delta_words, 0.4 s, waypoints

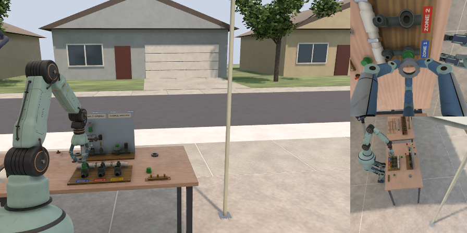R -525 570 1409, -1 100 -1, -45 -1 -89, 42, tips 0 -28 146, 26 15 147, -25 15 146. Base. Camera 685, 0 23 97, 100 1 0

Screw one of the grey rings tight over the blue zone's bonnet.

R right 10 down 7 away 1 ccw 1 tipright 1 close 15t500513495i483489493m517490493
